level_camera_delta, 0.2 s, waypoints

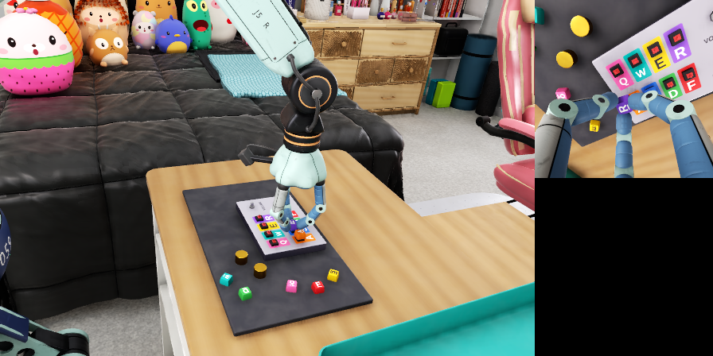R 73 439 634, -1 100 0, 63 1 77, 14, tips 0 -16 146, 12 7 145, -13 8 145. Base. Camera 517, 3 49 87, 100 -7 0

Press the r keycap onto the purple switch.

R481500525500550500486t500510495i489493494m513491493
